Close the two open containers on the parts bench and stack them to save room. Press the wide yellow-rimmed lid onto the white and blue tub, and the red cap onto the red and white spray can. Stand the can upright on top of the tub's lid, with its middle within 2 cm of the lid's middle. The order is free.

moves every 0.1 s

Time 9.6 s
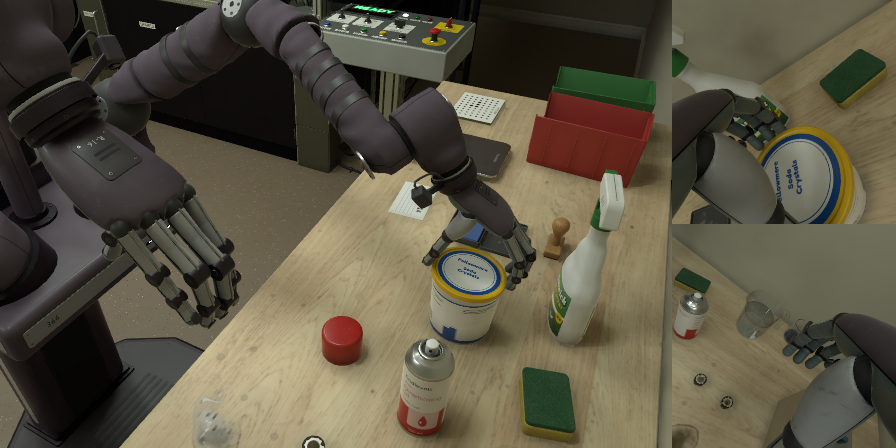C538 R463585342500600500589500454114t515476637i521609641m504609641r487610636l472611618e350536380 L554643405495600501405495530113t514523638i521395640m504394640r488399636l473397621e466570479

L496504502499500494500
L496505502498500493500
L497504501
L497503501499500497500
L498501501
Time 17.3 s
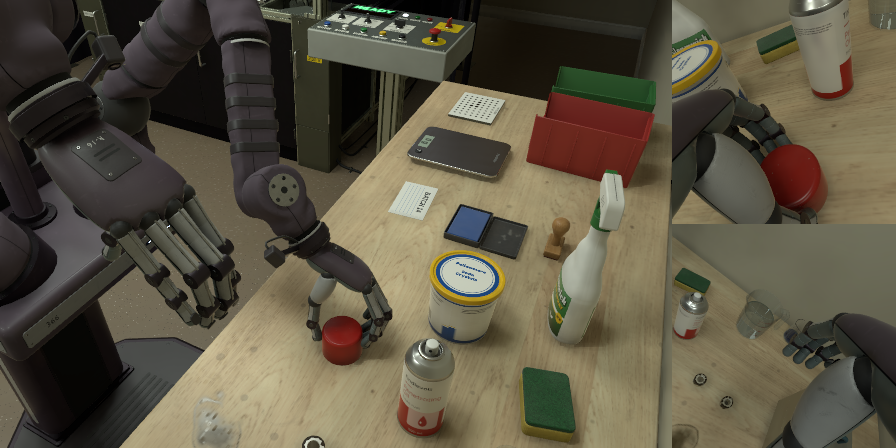C538 R463586342500600500589500454114t515476637i521609641m504609641r487610636l472611618e350536380 L505665390497597474401500512059t515495640i521422641m504421640r488426636l473424621e456557482

L500481501t500481499i499513498m500509499r500503500l500503500
L499466500t501482498i499514497
L499452500t501481498i499514498m500510498r500504500l500503500
L499443500m500508498r500502500
L500438501
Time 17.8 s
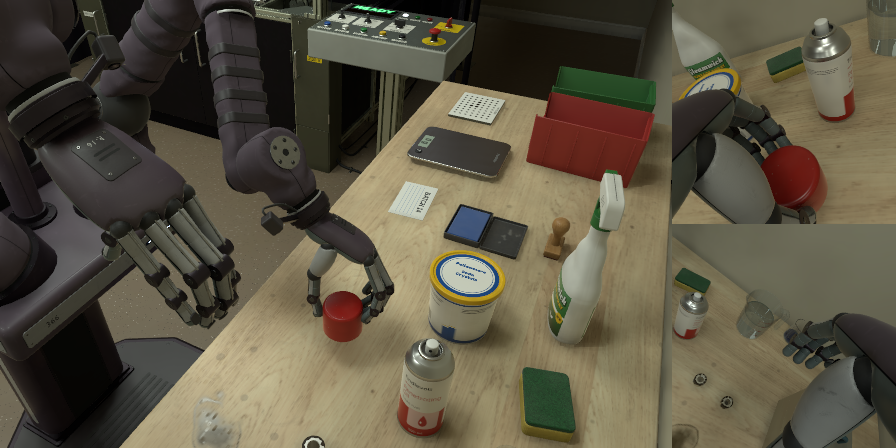C538 R463585342500600500589500454114t515476637i521609641m504609641r487610636l472611618e350536380 L505648390497596474401500512055t515494640i521424641m504423641r488430636l473427621e449551485

L502436498
L507437493
L515443483
L524454473
L532467463
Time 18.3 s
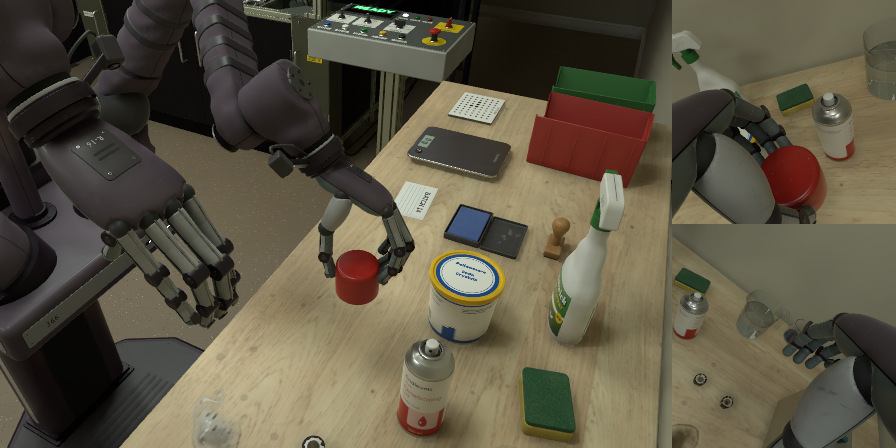C538 R463585342500600500589500454114t515476637i521609641m504609641r487610636l472611618e350536380 L509626386497596474401500512055t515493640i521424641m504423641r488430636l473427621e444547486

L538480457
L541489455
L541495456
L537497459
L531498465
